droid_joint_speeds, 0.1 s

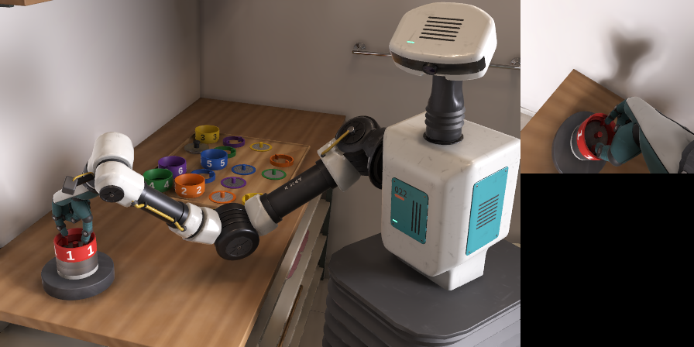R joints 54 22 84 -12 -105 42, 583 -463 916, 0 0 -100, 51 -86 0, 23, tips 15 20 124, 15 74 126, 6 43 74, -10 40 66, -21 39 59. Torso joints 227. Base. Camera 857 594 1543, -52 -74 -42, -83 56 4

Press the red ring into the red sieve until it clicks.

[-0.05, -0.01, -0.06, 0.02, 0.05, 0.03, 0.76, 0.000, 0.000, 0.000, 0.000, 0.000, 0.000, 0.000, 0.000, 0.000, 0.000, 0.000, 0.000, 0.000, 0.000, 0.000, 0.000, 0.000, 0.000, 0.00]
